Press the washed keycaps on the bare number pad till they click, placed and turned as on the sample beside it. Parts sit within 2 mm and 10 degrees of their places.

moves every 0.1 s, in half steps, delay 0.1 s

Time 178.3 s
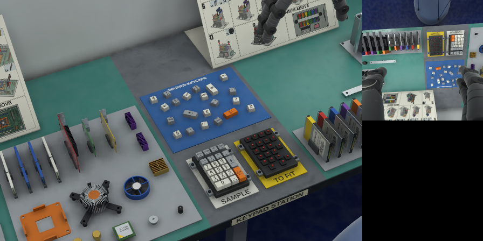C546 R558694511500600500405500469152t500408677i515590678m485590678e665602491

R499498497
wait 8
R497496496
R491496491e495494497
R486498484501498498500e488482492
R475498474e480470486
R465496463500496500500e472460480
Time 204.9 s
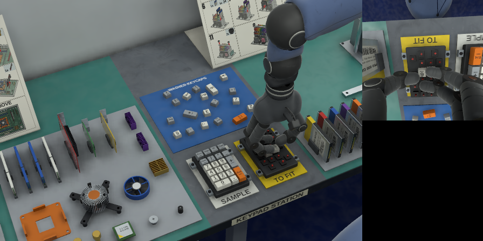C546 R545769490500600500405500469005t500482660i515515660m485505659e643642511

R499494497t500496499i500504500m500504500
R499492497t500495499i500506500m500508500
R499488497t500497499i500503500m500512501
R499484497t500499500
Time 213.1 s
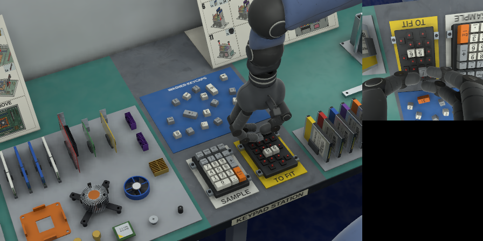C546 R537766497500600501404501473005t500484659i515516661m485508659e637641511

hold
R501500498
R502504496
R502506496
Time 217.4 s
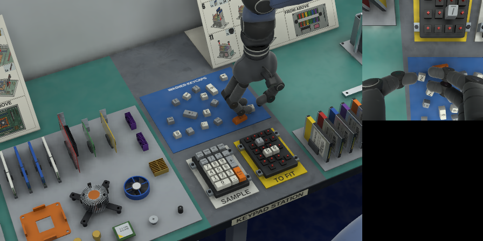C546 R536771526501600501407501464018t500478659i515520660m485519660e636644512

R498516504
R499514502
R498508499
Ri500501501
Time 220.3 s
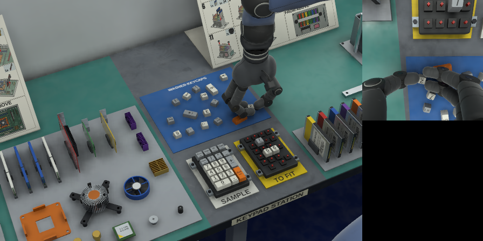C546 R536775527500600500406500465007t500482659i515509659m485515660e636648512

Rt500505498i500501500m500496499
Ri500500499m500496498
R501500498t500505498m500495498
hold
R499498497
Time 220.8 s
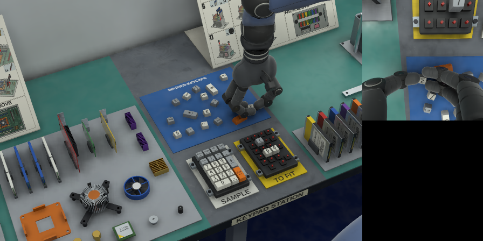C546 R536775528500600500406500465006t500484659i515508658m485516661e636648512

R499494497
R501486498
R502472496e502482496
R504464493
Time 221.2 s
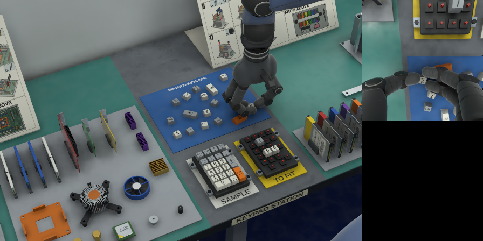C546 R537774528500600500406500465005t500484659i515508658m485516661e636647512

R503462484500498500500
R504464473500496500500
R505470449501492498500
R508480424501490498500
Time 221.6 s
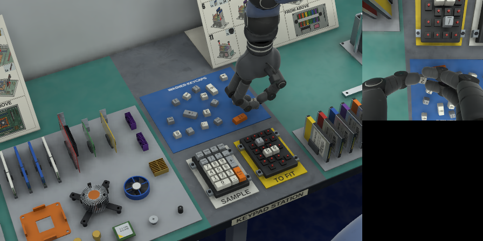C546 R538766523500600501407500463005t500484659i515508658m485516661e639642511

R514490404500488500500e515490496
R517496393498486499500e513492497
R518498386498484499500e510494498
R514498391498484499500
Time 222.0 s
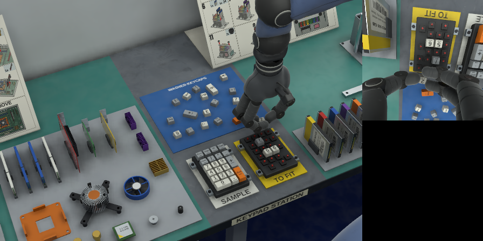C546 R541765502500600501411501454005t500484659i515508658m485516661e641638510

R511502401498486499500
R508506419498490499500t500503498m500493496
R506504447498492499500
R505502467e502498501
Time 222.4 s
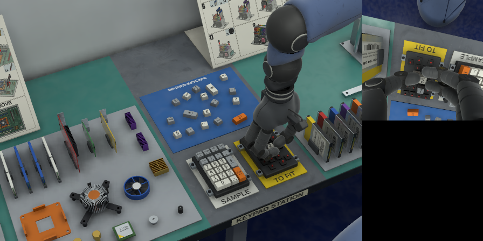C546 R544765483500600502416501445005t500484659i515508658m485516661e640638510

R502500483498498499500e500498500
hold
hold
hold
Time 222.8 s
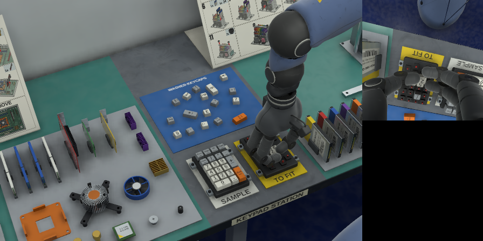C546 R545766480500600501417501444006t500484659i515508658m485516661e639638510

R498502499
R498508499500502500500
R498510499
R498510499
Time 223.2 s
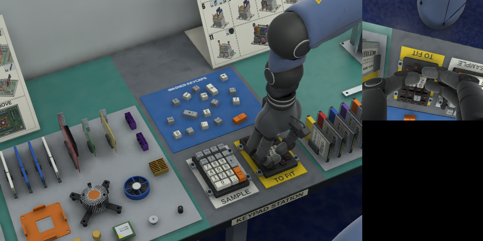C546 R545767480501600500417501445006t500484659i515508658m485516661e639639510

R499510497
R499510497
R499506497
hold
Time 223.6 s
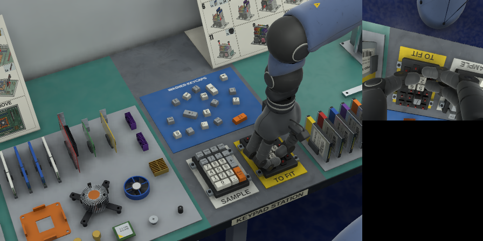C546 R545770480500600500417501445006t500484659i515508658m485516661e639641511

hold
R499504497
R499510497
hold
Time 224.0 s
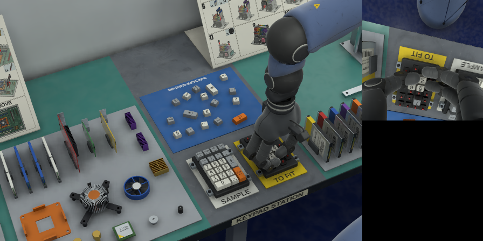C546 R545770480500600501417501445006t500483658i515508658m485516660e639641511

hold
R500504500t500503499m500495498
Rt500501500m500498500
R498502499t500499500i500501500m500501500
R498500499t500497500i500502500m500502500
R498496499t500496500i500504500m500504500
R499488497t500495500i500505500m500505500
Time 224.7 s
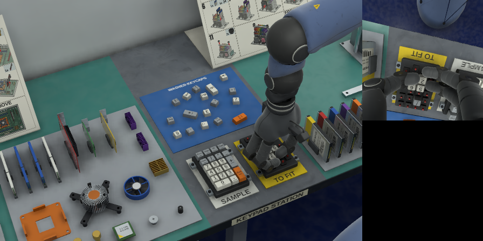C546 R545771480500600501417501445007t500483658i515508658m485517660e639642511

R499480497t500497500i500508500m500503500
R499476497i500508501m500501500
R499482497m500499500
Ri500504501
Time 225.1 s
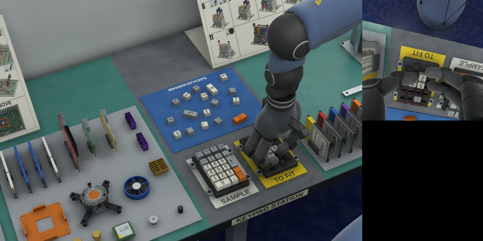C546 R545767480500600501417501445017t500478658i515516658m485521660e640640510

R498498499i500502501
hold
R498498499
R490494506500496500500
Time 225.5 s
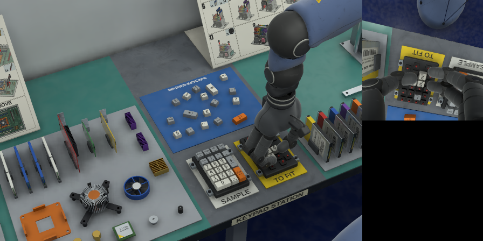C546 R545767480500600501417501445019t500478658i515519660m485520660e640639510

R479490516500492500500
R460488532500484500500e472492497
R442490550500478500500e457490497
R425494566500472500500e445494498
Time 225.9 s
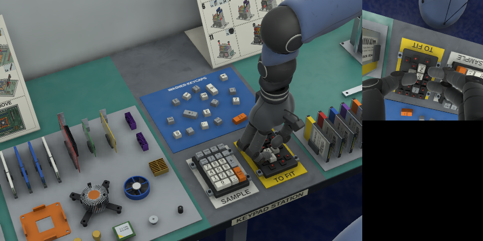C546 R540765485500600500421500439019t500478658i515519660m485520660e636638510

R416498575502468501500
R412502579502466501500
R413506582502466501500e420510494
R415512583502468501500e419508492
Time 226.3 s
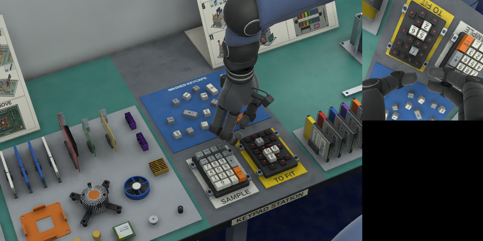C546 R520766503501600499440500420019t500478658i515519660m485520660e617638509

R416518579502468501500e416516490
R424520572504470502500e420520490
R438518559504476502500e434520490
R454514540504482502500
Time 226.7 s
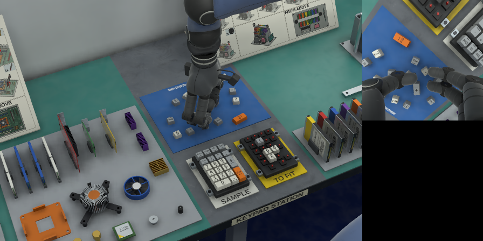C546 R503770520501600499460500408019t500478658i515519660m485520660e600640506

R470510521504488502500
R485502508
hold
hold
